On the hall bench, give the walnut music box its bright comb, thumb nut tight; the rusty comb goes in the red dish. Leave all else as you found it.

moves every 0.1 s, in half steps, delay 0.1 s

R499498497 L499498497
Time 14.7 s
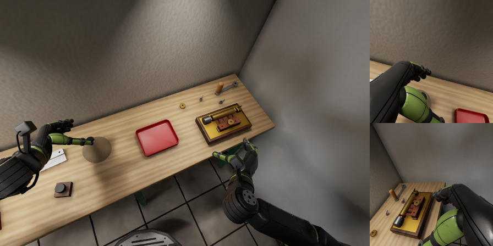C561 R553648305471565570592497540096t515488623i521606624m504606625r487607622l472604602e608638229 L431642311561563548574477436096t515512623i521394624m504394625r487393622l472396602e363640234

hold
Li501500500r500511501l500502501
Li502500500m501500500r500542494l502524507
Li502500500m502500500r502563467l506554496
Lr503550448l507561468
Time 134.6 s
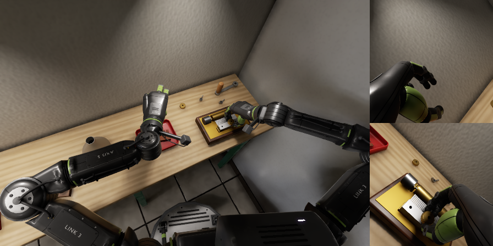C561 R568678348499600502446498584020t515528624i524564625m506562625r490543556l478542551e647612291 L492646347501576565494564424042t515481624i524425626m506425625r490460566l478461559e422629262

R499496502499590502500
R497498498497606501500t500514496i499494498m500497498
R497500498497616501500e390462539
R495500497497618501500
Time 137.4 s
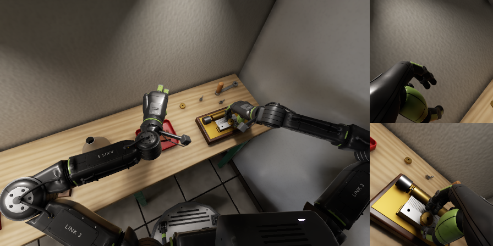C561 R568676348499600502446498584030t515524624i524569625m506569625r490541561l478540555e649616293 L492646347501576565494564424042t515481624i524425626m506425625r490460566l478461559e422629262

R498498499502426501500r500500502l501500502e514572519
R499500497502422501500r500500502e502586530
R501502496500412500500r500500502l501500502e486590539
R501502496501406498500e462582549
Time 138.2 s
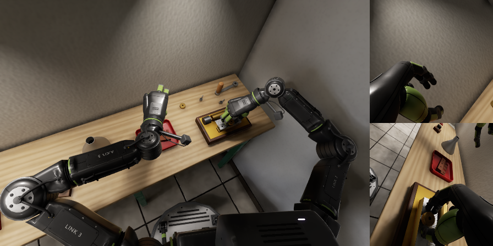C561 R568677348499600500406499467031t515524624i524569625m507570625r490540565l479540559e640643307 L492646347501576564494564424042t515481624i524425626m506425625r490460566l478461559e422629262

R502498497
hold
Rt500504500i500496500m500496500
R500498500501502498500
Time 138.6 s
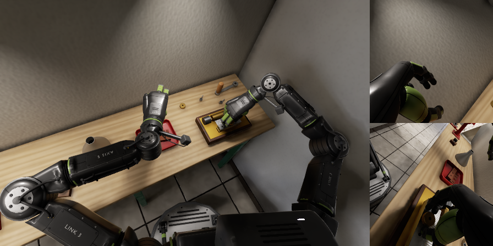C561 R568677347500600500410499456031t515524624i524569625m507570625r490540566l479539559e637643309 L492646347501576565494564424042t515481624i524425626m506425625r490460566l478461559e422629262

R500498500501506498500t500504500i500496500m500496500
R501498498500508500500t500499500i500496500m500496500
R501498498500508500500i500496500m500496500
R501498498500512500500t500501500i499500500m500501500
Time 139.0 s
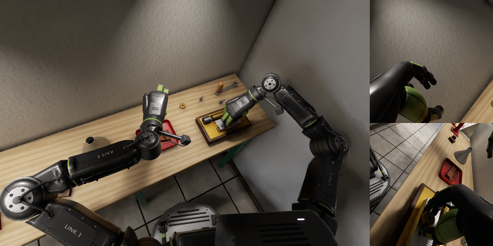C561 R568678348500600500409500459024t515527624i524565625m507565625r490540566l479539559e638643309 L492646347501576565494564424042t515481624i524425626m506425625r490460566l478461559e422629262

R501496498502522501500t500507499i499498499m500499499l500500499
R501496498501556503500t501512497i499496498m499496498r500500497l500500497
R501494498499592504500t502515496i499493498m499494498l501500497
R499494497500600507500t502511497i499494498m500495498r500500497e563474448
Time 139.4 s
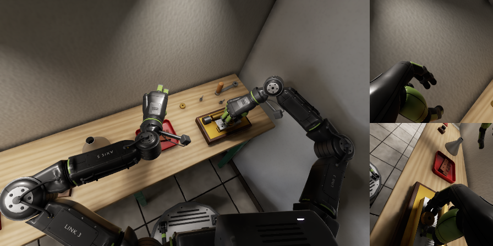C561 R568677348500600500402500481022t514527624i524564625m506565625r490540565l478540558e643643305 L492646347501576564494564424042t515481624i524425626m506425625r490460566l478461559e422629262

R499494497501594506500t502512497i499493498m500494498r500500497l501501498
R498492499501590503500t503513497i499492498l501500498
R500492500499586502500r500500497l500500498
R500492500501586503500r500500497l500500498
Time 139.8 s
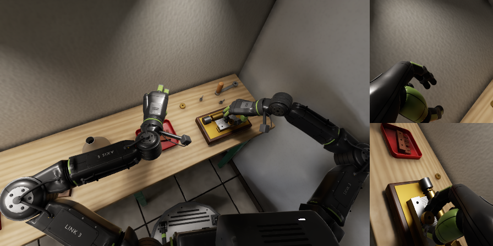C561 R568678348498600502414498550021t514528624i524564625m506564625r490540561l479540555e653637297 L492646347501576565494564424042t515481624i524425626m506425625r490460566l478461559e422629262

R500494500501588503500e481460507
R500494500501588503500r500501498l500501498
R499494497500592500500
R499496497498602499500e428460543
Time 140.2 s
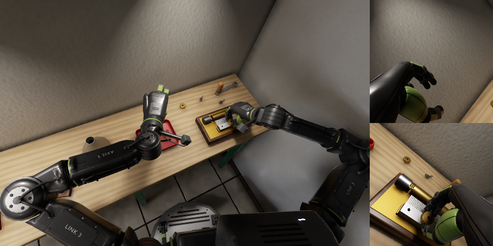C561 R568677348499600503461497592021t515528624i524564625m506563624r490540558l479540553e650631298 L492646347501576565494564424042t515481624i524425626m506425625r490460566l478461559e422629262

R498498496497610501500r500501499l500501499
R498498496497616501500e396466548
R499500494497616501500e387452536
R499500494496616499500m500496499r499501499l500500499e380424514
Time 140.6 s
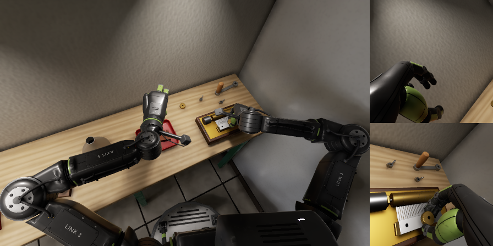C561 R568677348500600502539498592020t514528624i524564625m506563624r490541557l478542552e633623307 L492646347501576565494564424042t515481624i524425626m506425625r490460566l478461559e422629262

R499500494496618499500e377420500
R501500498499618502500e390450499
R503500499499610502500e413476500
R503500499499568502500
